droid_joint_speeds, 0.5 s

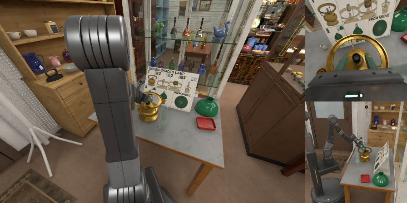R joints 14 23 117 -90 29 -60, 509 -222 168, 43 -61 -67, -82 -58 0, 52. Torso joints 330. Camera -89 -31 643, 73 -28 -62, -36 -93 0

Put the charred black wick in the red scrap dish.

[0.04, 0.05, 0.00, -0.13, -0.02, 0.11, 0.52, 0.000]
